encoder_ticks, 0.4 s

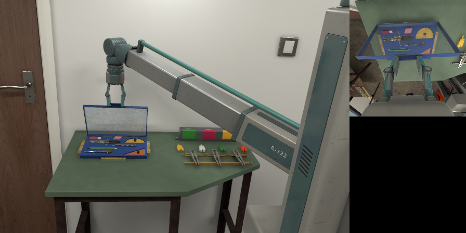R joints -45 103 227 227 0 -103 45, 682 628 204, 1 0 -100, 0 -100 0, 43. Torso joints 535. Camera -549 519 630, 93 -11 -36, -9 -99 6
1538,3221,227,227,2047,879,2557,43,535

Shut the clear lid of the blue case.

1493,3189,194,194,2050,909,2601,37,535
